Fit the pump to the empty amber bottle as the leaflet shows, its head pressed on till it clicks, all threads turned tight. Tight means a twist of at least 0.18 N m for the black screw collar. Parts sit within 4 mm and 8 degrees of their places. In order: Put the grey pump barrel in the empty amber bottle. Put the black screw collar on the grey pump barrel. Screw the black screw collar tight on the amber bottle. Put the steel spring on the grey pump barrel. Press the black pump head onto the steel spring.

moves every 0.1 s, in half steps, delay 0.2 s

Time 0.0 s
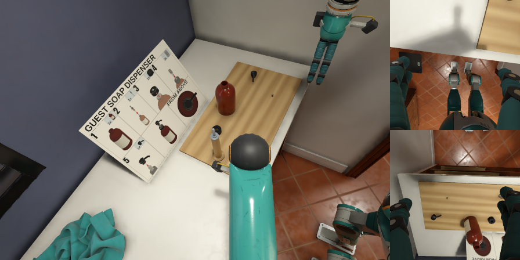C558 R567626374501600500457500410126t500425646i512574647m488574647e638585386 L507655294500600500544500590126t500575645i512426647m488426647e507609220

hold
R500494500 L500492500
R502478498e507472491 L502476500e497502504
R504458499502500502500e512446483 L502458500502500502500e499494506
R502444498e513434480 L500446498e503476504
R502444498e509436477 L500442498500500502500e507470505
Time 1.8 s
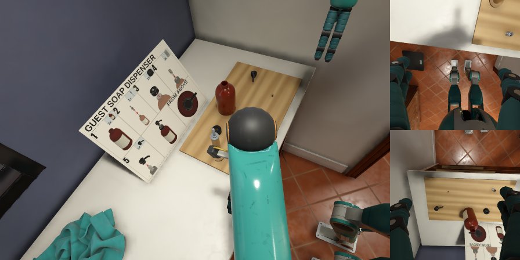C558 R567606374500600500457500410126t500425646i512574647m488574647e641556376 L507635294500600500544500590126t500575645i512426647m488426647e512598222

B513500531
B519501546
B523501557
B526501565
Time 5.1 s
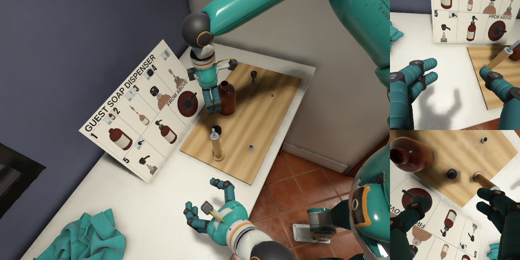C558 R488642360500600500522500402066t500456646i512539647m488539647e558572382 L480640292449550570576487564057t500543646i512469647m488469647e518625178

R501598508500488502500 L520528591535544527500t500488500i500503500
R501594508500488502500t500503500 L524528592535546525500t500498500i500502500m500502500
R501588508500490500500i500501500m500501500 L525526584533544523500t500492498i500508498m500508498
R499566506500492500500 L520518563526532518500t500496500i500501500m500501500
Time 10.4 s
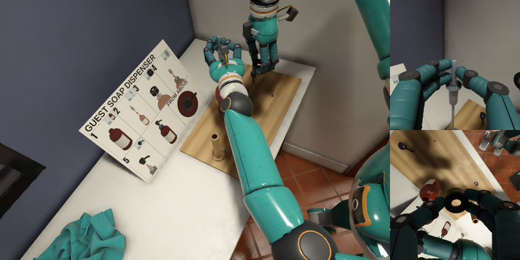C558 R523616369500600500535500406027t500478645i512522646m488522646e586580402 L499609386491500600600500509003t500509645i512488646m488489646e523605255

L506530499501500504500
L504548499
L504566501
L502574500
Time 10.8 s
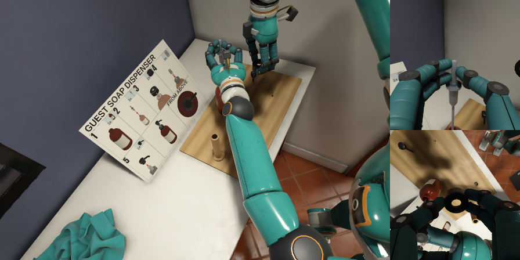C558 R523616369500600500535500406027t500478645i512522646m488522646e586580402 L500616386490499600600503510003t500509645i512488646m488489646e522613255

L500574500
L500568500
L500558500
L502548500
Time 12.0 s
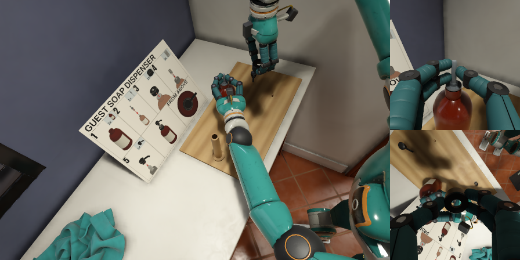C558 R523616369500600500535500406027t500478645i512522646m488522646e586580402 L500645386491499600600503509003t500509645i512488646m488489646e527633257

hold
Lt500494498i500505498m500505498
Lt500501500i500501500m500501500
Lt500502500i500498500m500498500
Lt500502500i500497500m500497500
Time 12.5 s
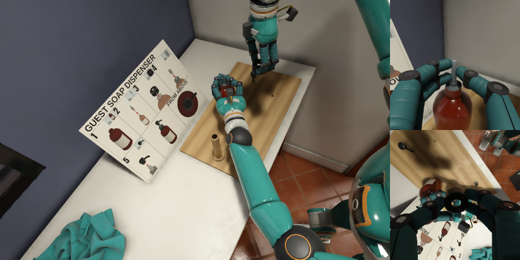C558 R523616369500600500535500406027t500478645i512522646m488522646e586580402 L500645386491499600600503510004t500510646i512488646m488489646e527633257

Lt500503500i500496500m500496500
Lt500509500i500492500m500492500
Lt500517500i500485500m500484500
Lt500523500i500478500m500478500
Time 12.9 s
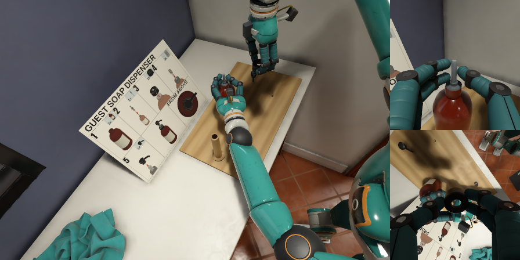C558 R523616369500600500535500406027t500478645i512522646m488522646e586580402 L500645386490499600600503510017t500516646i512482646m488483646e527633257

Lt500527500i500473500m500473500
Lt500525500i500475500m500475500
Li500484500m500484500
hold
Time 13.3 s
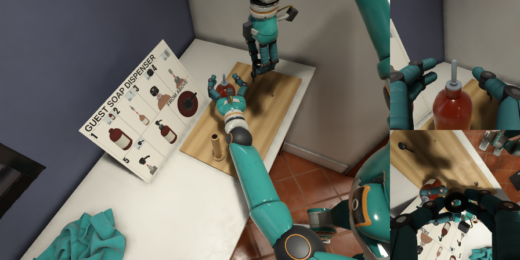C558 R523616369500600500535500406027t500478645i512522646m488522646e586580402 L500645386490499600600503510076t500546646i512453647m488454647e527633257

hold
hold
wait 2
L500512502496498499500
L502528502492494499500
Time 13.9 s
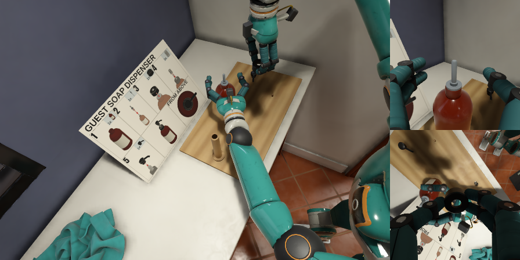C558 R523616369500600500535500406027t500478645i512522646m488522646e586580402 L500645386490499600599503510085t500552646i512449647m488450647e527633257

L502552502484490496500
L502570502478486495500
L500578502476484495500
L502578502477484493500
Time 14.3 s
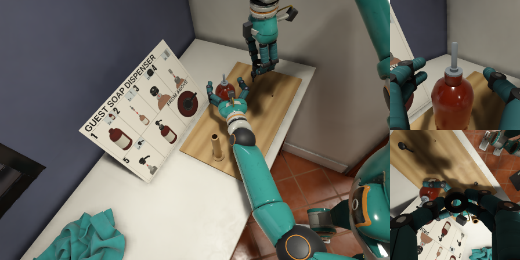C558 R523616369500600500535500406027t500478645i512522646m488522646e586580402 L500658387482512598598501518085t500552646i512449647m488450647e530638258

L500560502483486494500
L500536500488492496500e515510510
L500516500494496499500
hold
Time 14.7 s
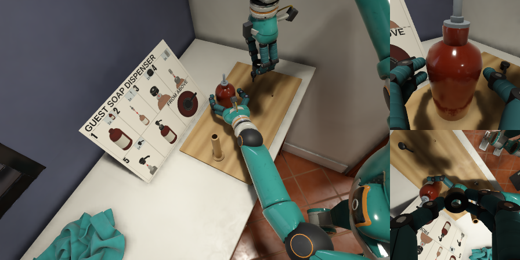C558 R523616369500600500535500406027t500478645i512522646m488522646e586580402 L500669387475524594597501526085t500552646i512449647m488450647e535645260

L500502500
hold
R498500500t500513495i500488496m500488496 Lt500494500i500503500m500504500
R488494498500492500500t500515495i500487496m500487496 Li500504500m500505500
R472488496500480500500 Li500504500
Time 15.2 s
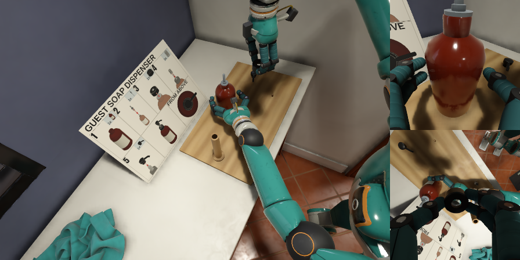C558 R523616369500600500535500407026t500478645i512522646m488522646e586580402 L500670387475524594597501526084t500551646i512449647m488450647e535645261

R448480497500464500500e465468473 Li500504500m500505500
R429478501500448500500 Li500504500m500505500
R422496510500440500500 Li500505500m500505500
R426518522502438502500 Lt500498500i500505500m500500499
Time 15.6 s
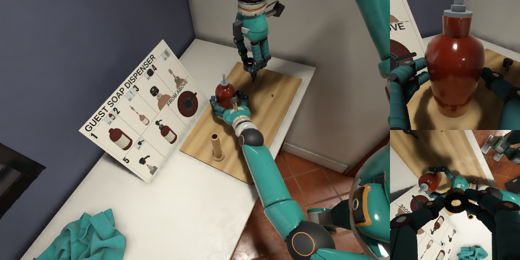C558 R513612368501600500559499419026t500478645i512521646m488521646e579573396 L500669387475524594597501526074t500546646i512454647m488456647e536645261

R443546533502438502500 Lt500497500i500505500m500499500
R462566539500438502500 Li500505500m500499500
R480576544500438502500 Lt500500499i500501500m500501501
R490574541502442502500 Lt500494499i500505499m500506500
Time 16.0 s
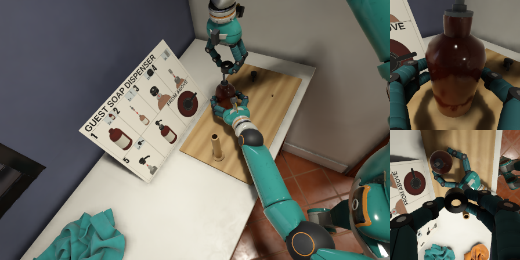C558 R500621374501600500589499454026t500478645i512521646m488521646e572572393 L500670387475524594597501526071t500544646i512458647m488455646e536645261

R498558528502458500500 Lt500487499i500510499m500511499
R500536518500474500500 Lt500483498i500514498m500514498
R501516508500486500500
Lt500482497i500515498m500515498
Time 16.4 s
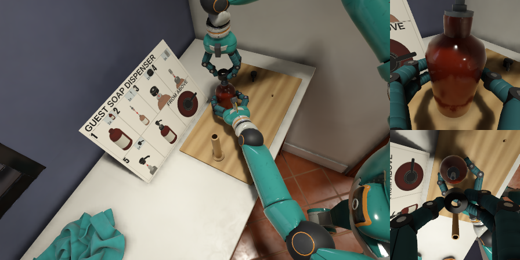C558 R499634381500600500599500487026t500478645i512521646m488521646e572576395 L500670387475524594597501526067t500543645i512459646m488458646e536645261

Lm500514499
R500500500
hold
R501502508
R502502516
R503502525
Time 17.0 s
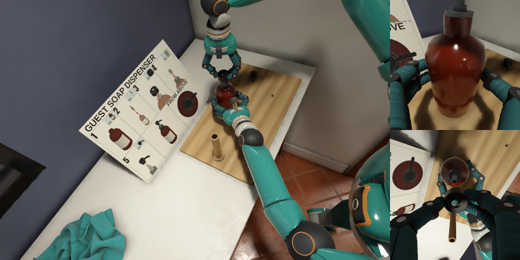C558 R499635382500600500599500488026t500478645i512521646m488521646e572577395 L500670387475524594597501526067t500543645i512459646m488458646e536645261

R502502527
R504508519
R503516510
R499528504
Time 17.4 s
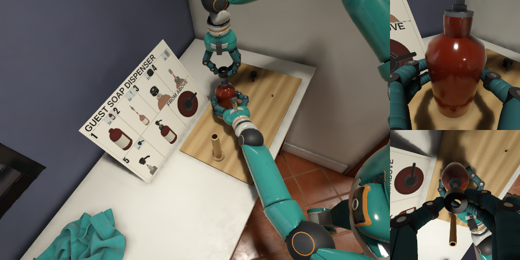C558 R499635387500600500599500487026t500478645i512521646m488521646e573578397 L500670387475524594597501526067t500543645i512459646m488458646e536645261

R500538500
R500540498
R500538500
R500530500
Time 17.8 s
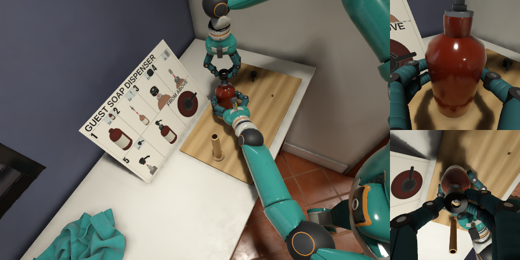C558 R499643387501600500599500487026t500478645i512521646m488521646e573579397 L500670387475524594597501526067t500543645i512459646m488458646e536645261

R500522500
R500514500
R500510500
R500506500
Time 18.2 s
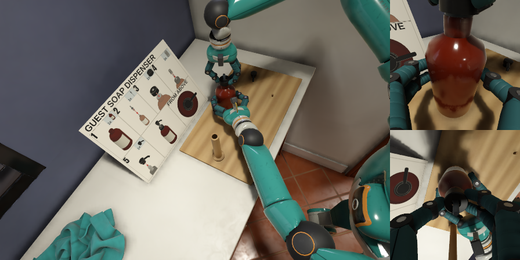C558 R499648387500600500599500488026t500478645i512521646m488521646e573580397 L500670387475524594597501526067t500543645i512459646m488458647e536645261

hold
hold
R500502502500516502500
R500502502500546502500
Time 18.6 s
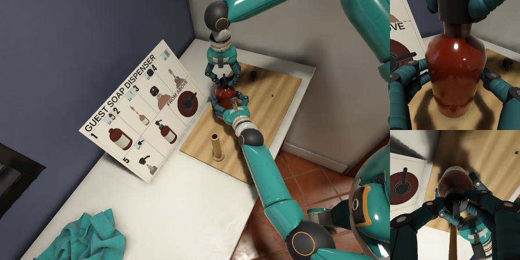C558 R499649387500600500599500488026t500478645i512521646m488521646e572580397 L500670387475524594597501526067t500543645i512459646m488458647e536645261

R502502502500570500500
R500504502500582500500
R500504502500588500500
R502502502500590502500
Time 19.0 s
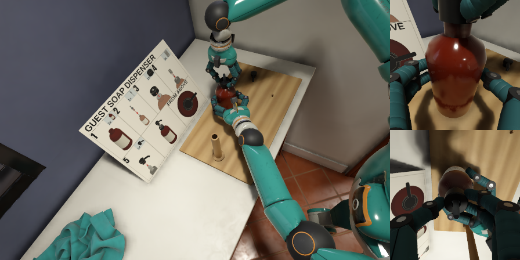C558 R499649387500600500579500438026t500478645i512521646m488521646e572579397 L500670387475524594597501526067t500543645i512459646m488458647e536645261

R502502502500590502500
R502502502500592500500
R500502500500592500500
R500502500500590500500
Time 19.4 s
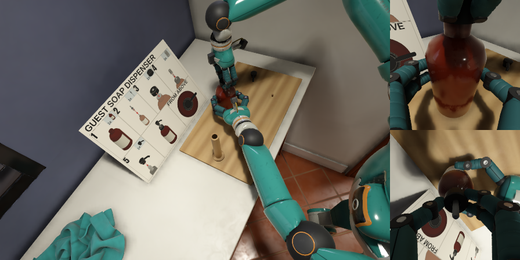C558 R500649388500600500531500405026t500478645i512521646m488521646e573578397 L500670387475524594597501526067t500543645i512459646m488458647e536645261

R502504500500590500500
R502502500500590500500
R500502500500590500500
R500504500500590500500
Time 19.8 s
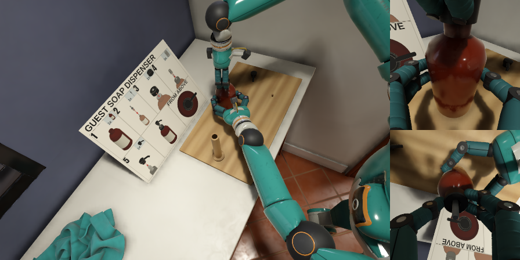C558 R500649387500600500457500410026t500478645i512521646m488521646e573577396 L500670387475524594597501526067t500543645i512459646m488458647e536645261

R500502500500590500500
R500502500500590500500
R500502500500590500500
R500504500500590500500
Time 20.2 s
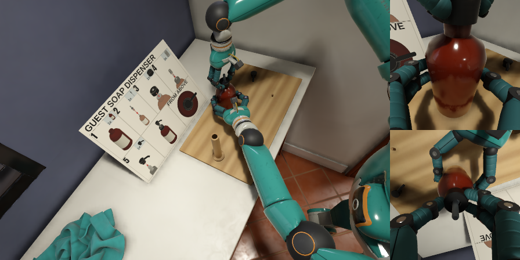C558 R500649387500600500410500457026t500478645i512521646m488521646e573576395 L500670387475524594597500526067t500543645i512459646m488458647e536645261

R500504500500590500500
R500502500500588500500
R500502500500588500500
R500502500500590502500
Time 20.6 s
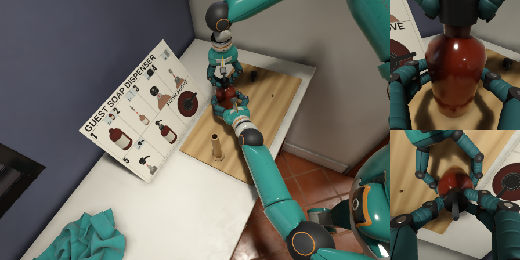C558 R500649387500600500401500514026t500478645i512521646m488521646e572574394 L500670387475524594597501526067t500543645i512459646m488458647e536645261

R500502500500590502500
R498504500498590500500
R498502500498590500500
R498502500500590500500
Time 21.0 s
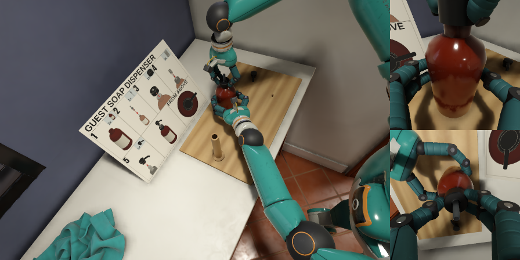C558 R500649387500600500432500573026t500478645i512521646m488521646e572571392 L500670387475524594597501526067t500543645i512459646m488458647e536645261

R498504500500588500500
R498502500498588500500
R500502500498590500500
R498502502500590500500
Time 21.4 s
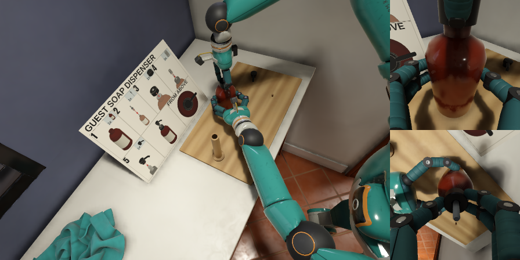C558 R500650387500600500493500600026t500478645i512521646m488521646e571569389 L500670387475524594597500526067t500543645i512459646m488458647e536645261

R498502502500588500500
R498504500500588502500
R498502500500590502500
R500502502498586500500
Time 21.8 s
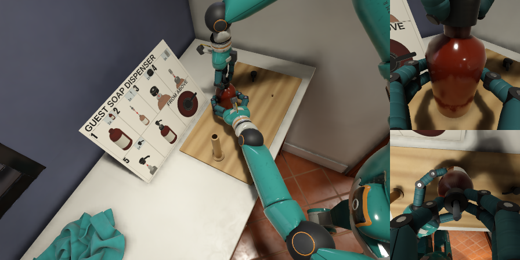C558 R499650387500600500557500582026t500478645i512521646m488521646e570565386 L500670387475524594597500526067t500542645i512459646m488458647e536645261

R498502502498580500500
R498502502500562500500
R500502500500532500500
R500502500
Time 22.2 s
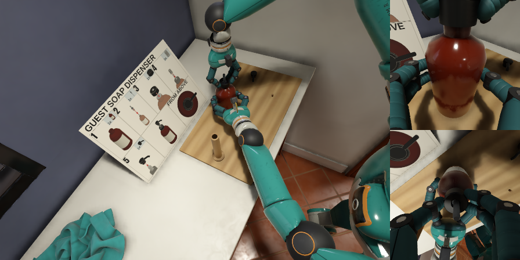C558 R499650387500600500593500538026t500478645i512521646m488521646e568562381 L500670387475524594597501526067t500542645i512459646m488458647e536645261

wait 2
Rt500510497i500493498m500493498
Rt500502500i500499500m500499500e503506506
Rt500499500i500501500m500501500
R500502500500492500500t500497500i500502500m500502500e506512517
